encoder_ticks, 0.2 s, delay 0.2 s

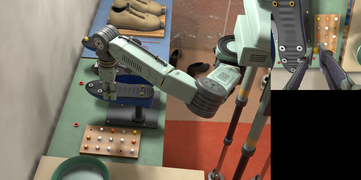R joints -75 112 76 102 -114 -99 -32, 664 155 981, 0 0 -100, -1 100 0, 14. Torso joints 599. Base. Camera 467 1027 1869, 9 -71 -70, -99 -12 0
1198,3317,2909,3203,749,921,1685,14,599,0,0,2048

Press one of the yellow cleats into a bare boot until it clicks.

1357,3359,2930,3130,722,922,1596,0,599,0,0,2048
